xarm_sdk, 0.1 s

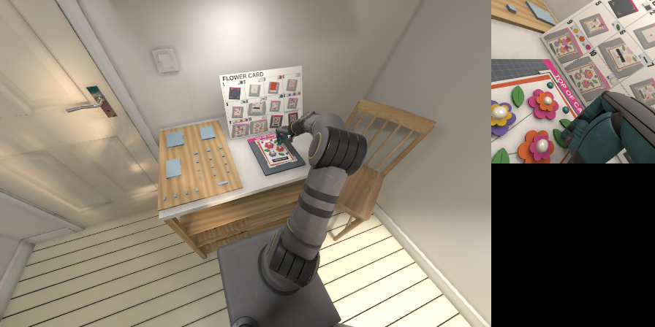R 534 -209 28, 5 1 -100, 96 27 5, 0, tips 18 37 68, 15 40 105, 5 37 62. Base. Head -18 50. Camera 13 134 578, 61 -20 -77, -31 -95 0
arm.set_servo_cartesian([533.8, -208.9, 27.6, 177.0, 0.2, 105.9])
arm.set_gripper_position(0)
arm.move_thumb(17.6, 36.6, 67.8)
arm.move_index(14.5, 40.3, 104.6)
arm.move_middle(4.8, 36.8, 62.1)
base.move(0.0, 0.0, 0.0)
head.move(-17.9, 50.0)

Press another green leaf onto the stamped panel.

arm.set_servo_cartesian([529.6, -208.7, 43.3, 177.1, 0.1, 105.9])
arm.move_thumb(17.8, 36.6, 68.0)
arm.move_index(14.5, 40.2, 105.0)
arm.move_middle(4.9, 36.8, 62.0)
head.move(-17.8, 50.0)
